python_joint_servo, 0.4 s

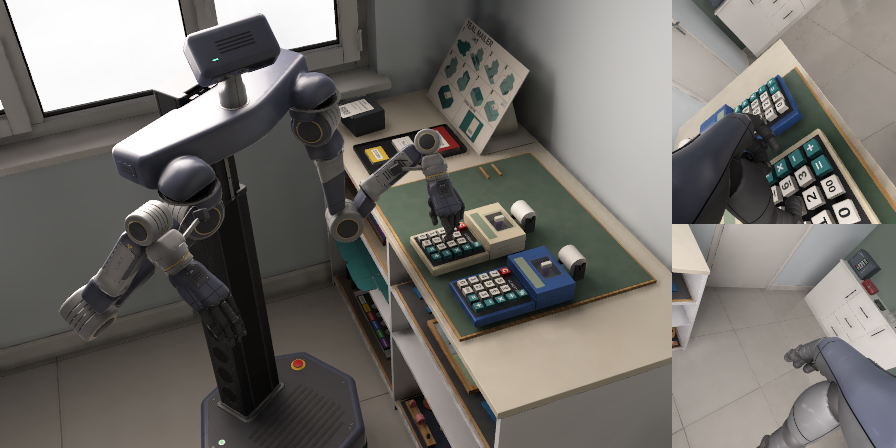R joints 103 69 -36 129 94 -109 15, 277 -364 320, 1 0 -100, 100 1 1, 96, tips 15 -12 123, 21 106 124, 4 106 125, -13 107 122, -28 104 102. L joints 20 14 28 113 34 -115 -65, 364 332 98, 0 0 -100, -83 56 0, 36, tips 15 -12 112, 15 -82 112, 6 -43 74, -10 -40 65, -22 -40 57. Torso joints 592. Base. Camera 1175 -1051 1406, -50 60 -62, 80 60 -7
right.servo_j([1.806, 1.196, -0.636, 2.258, 1.637, -1.897, 0.259])
right.gripper.move(0.096)
right.move_thumb(0.015, -0.012, 0.123)
right.move_index(0.021, 0.106, 0.124)
right.move_middle(0.004, 0.106, 0.125)
right.move_ring(-0.013, 0.107, 0.122)
right.move_little(-0.028, 0.104, 0.102)
left.servo_j([0.350, 0.246, 0.497, 1.968, 0.587, -2.009, -1.130])
left.gripper.move(0.036)
left.move_thumb(0.015, -0.012, 0.112)
left.move_index(0.015, -0.082, 0.112)
left.move_middle(0.006, -0.043, 0.074)
left.move_ring(-0.010, -0.040, 0.065)
left.move_little(-0.022, -0.040, 0.057)
torso.move(0.592)
base.move(0.000, 0.000, 0.000)

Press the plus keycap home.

left.servo_j([0.928, 0.288, -0.089, 1.955, 0.748, -2.007, -1.025])
left.move_middle(0.006, -0.044, 0.074)
left.move_ring(-0.010, -0.040, 0.066)
left.move_little(-0.022, -0.040, 0.059)
